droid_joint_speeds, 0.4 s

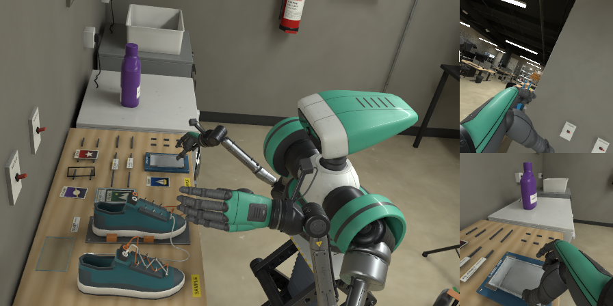R joints -16 12 56 126 8 -73 76, 281 -633 62, 59 -14 -80, -23 -97 1, 49, tips 15 3 124, 15 90 126, 6 44 74, -10 40 66, -21 39 59. L joints 55 43 2 127 55 -70 79, 496 192 510, 54 -80 -28, -82 -41 -39, 96, tips 15 12 123, 21 -106 124, 4 -106 125, -13 -107 122, -28 -104 102. Torso joints 254. Base. Camera 781 865 1062, -37 -77 -53, -93 35 15

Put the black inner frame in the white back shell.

[-0.12, 0.01, 0.04, 0.07, 0.07, 0.00, 0.06, 0.49, 0.000, 0.000, 0.000, 0.000, 0.000, 0.000, 0.000, 0.000, 0.000, 0.000, 0.000, 0.000, 0.000, 0.000, 0.000, 0.00, 0.00, 0.00, 0.00, 0.00, 0.00, 0.00, 0.00, 0.000, 0.000, 0.000, 0.000, 0.000, 0.000, 0.000, 0.000, 0.000, 0.000, 0.000, 0.000, 0.000, 0.000, 0.000, 0.000, 0.000, 0.000, 0.000]
